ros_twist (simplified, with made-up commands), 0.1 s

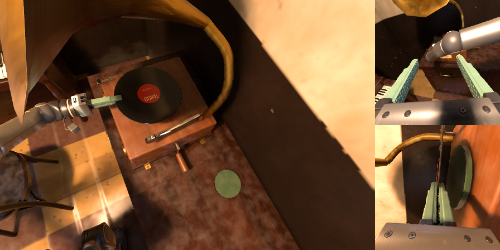R 514 -508 235, -11 -99 -5, 1 5 -100, 2. L 335 -6 481, 35 -89 -29, -93 -30 -18, 80. Camera 140 -521 819, 29 -27 -92, -44 -89 12

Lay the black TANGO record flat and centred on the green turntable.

right_twist: {linear: {x: 0.024, y: 0.006, z: -0.107}, angular: {x: 0.00, y: 0.06, z: 0.10}}
right_gripper: {position: 0.000}
left_twist: {linear: {x: 0.000, y: 0.000, z: 0.000}, angular: {x: 0.00, y: 0.00, z: 0.00}}
left_gripper: {position: 0.080}
